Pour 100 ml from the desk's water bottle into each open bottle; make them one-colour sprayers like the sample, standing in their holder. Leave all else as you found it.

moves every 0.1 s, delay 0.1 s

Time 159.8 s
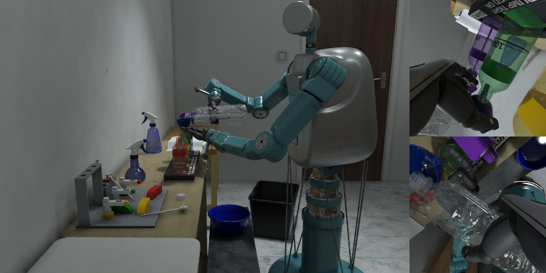C513 R510563649506500400504600500041t515516623i521576625m504567628e571565715 L477579649409466523482483403050t515498624i515409625m506456574e556578555

R500498500501500498500
hold
hold
hold
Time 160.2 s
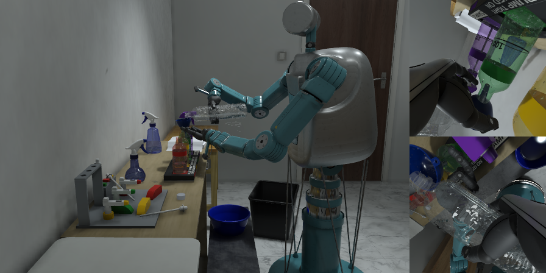C513 R510562649506500400505600501041t515516623i521576625m504567628e571564715 L477579649409466523482483403050t515498624i515409625m506456574e556578555

hold
hold
hold
hold
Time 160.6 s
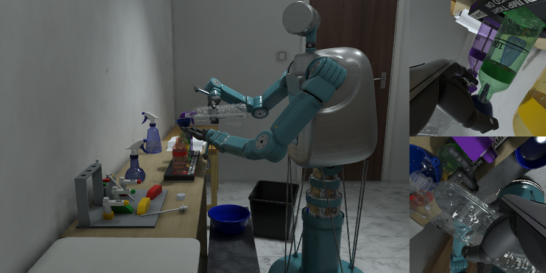C513 R510562649506501400505600501041t515516623i521576625m504567628e571565715 L477579649409466523482483403050t515498624i515409625m506456574e556578555

hold
hold
hold
hold
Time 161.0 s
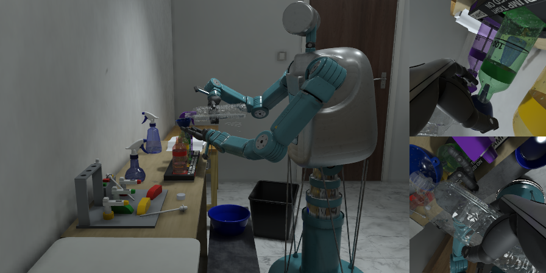C513 R510562649506501400505600501041t515516623i521576625m504567628e571565715 L477579649409466523482483403050t515498624i515409625m506456574e556578555

hold
hold
hold
hold
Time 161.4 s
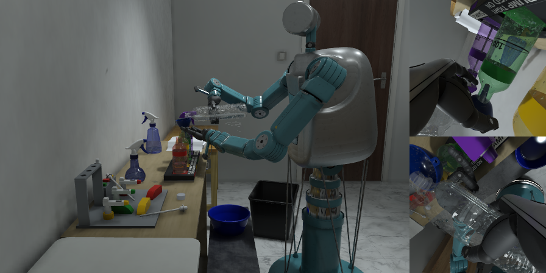C513 R510562649506501400505600501041t515516623i521576625m504567628e571565715 L477579649409466523482483403050t515498624i515409625m506456574e556578555

R500500500500500500500
hold
R500499499
hold
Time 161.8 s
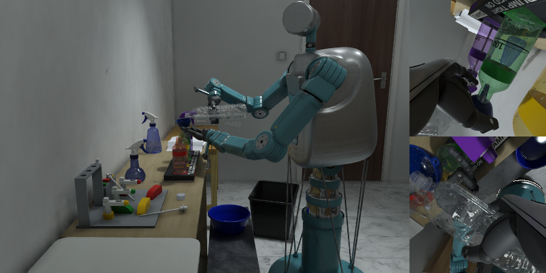C513 R510562649506500400505600500041t515516623i521576625m504567628e571565715 L477579649409466523482483403050t515498624i515409625m506456574e556578555

hold
hold
hold
hold
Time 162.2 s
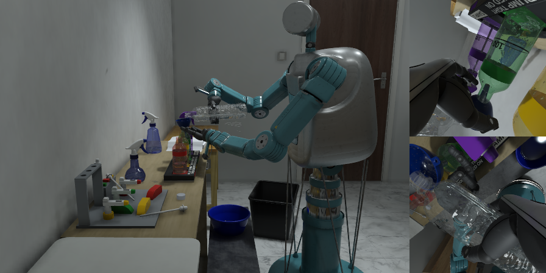C513 R510562649506500400505600501041t515516623i521576625m504567628e571565715 L477579649409466523482483403050t515498624i515409625m506456574e556578555

hold
R500499500
R500498500501500499500
hold
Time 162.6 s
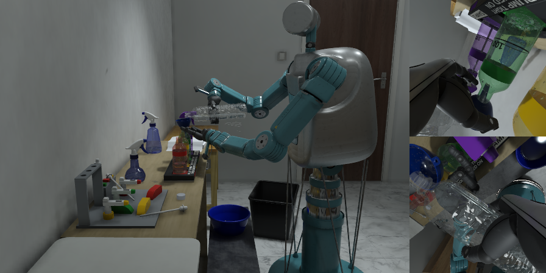C513 R510562649506500400506600501041t515516623i521576625m504567628e570564715 L477579649409466523482483403050t515498624i515409625m506456574e556578555

hold
hold
hold
hold
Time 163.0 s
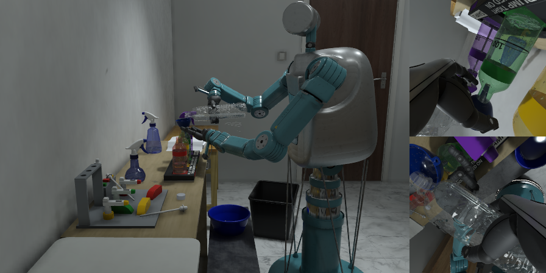C513 R510562649506501400506600501041t515516623i521576625m504567628e570564715 L477579649409466523482483403050t515498624i515409625m506456574e556578555

hold
hold
R500499500500500499500
hold
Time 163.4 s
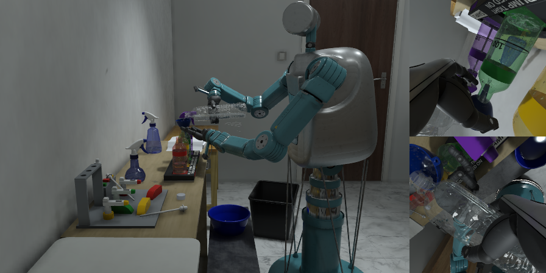C513 R510562649506501400506600501041t515516623i521576625m504567628e570564715 L477579649409466523482483403050t515498624i515409625m506456574e556578555

hold
hold
hold
hold
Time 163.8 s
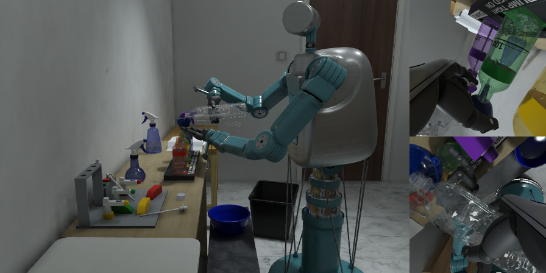C513 R510562649506500400507600501041t515516623i521576625m504567628e570564715 L477579649409466523482483403050t515498624i515409625m506456574e556578555

hold
hold
hold
R500499500
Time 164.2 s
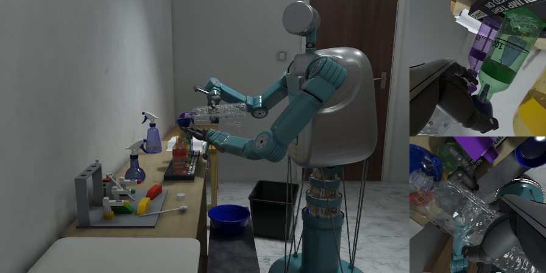C513 R510562649506500400507600501040t515516623i521576625m504567628e570564715 L477579649409466523482483403050t515498624i515409625m506456574e556578555

hold
hold
hold
hold
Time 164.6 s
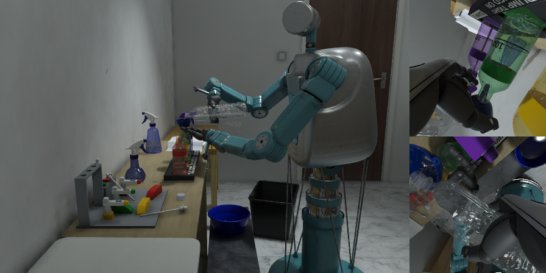C513 R510562649506500400507600501040t515516623i521576625m504567628e570564715 L477579649409466523482483403050t515498624i515409625m506456574e556578555

hold
hold
hold
R501499500500500499500
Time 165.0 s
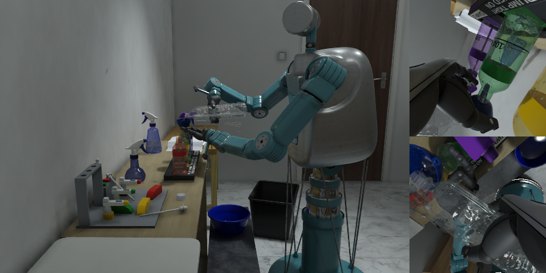C513 R510562649506500400507600501040t515516623i521576625m504567628e570564715 L477579649409466523482483403050t515498624i515409625m506456574e556578555

hold
R500499500
hold
R500499500
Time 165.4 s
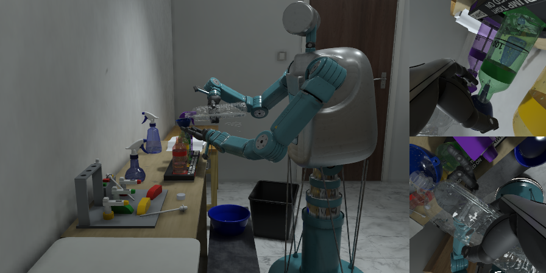C513 R510562649506500400508600501040t515516623i521576625m504567628e570564715 L477579649409466523482483403050t515498624i515409625m506456574e556578555

hold
hold
hold
hold
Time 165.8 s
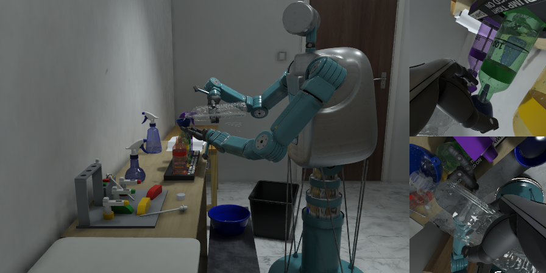C513 R510562649506500400508600501040t515516623i521576625m504567628e570564715 L477579649409466523482483403050t515498624i515409625m506456574e556578555

hold
R500499500
hold
hold
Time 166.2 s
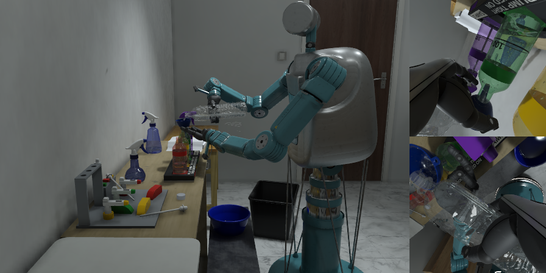C513 R510561649506500400508600501040t515516623i521576625m504567628e570564715 L477579649409466523482483403050t515498624i515409625m506456574e556578555

hold
hold
hold
hold
